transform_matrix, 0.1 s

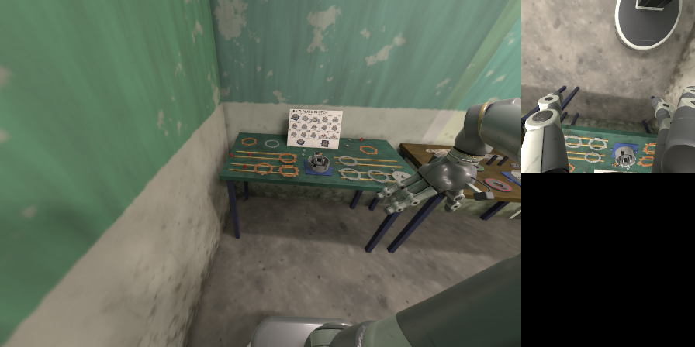R 415 -341 288, 0 0 -100, 0 100 0, 152, tips 0 -93 176, 30 123 159, 0 90 178, -30 123 159. Base. Camera 24 159 723, 78 2 -63, 3 -100 0
matrix: -1.000 0.000 0.002 0.415 0.000 1.000 0.000 -0.341 -0.002 0.000 -1.000 0.288; gripper: 0.152; thumb: 0.000 -0.093 0.176; index: 0.030 0.123 0.159; middle: 0.000 0.090 0.178; ring: -0.030 0.123 0.159
base: 0.000 0.000 0.000

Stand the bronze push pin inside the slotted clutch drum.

matrix: -1.000 -0.001 0.000 0.417 -0.001 1.000 0.001 -0.341 0.000 0.001 -1.000 0.287; thumb: 0.000 -0.092 0.176; index: 0.030 0.125 0.157; ring: -0.030 0.125 0.157
base: 0.019 0.000 -0.010
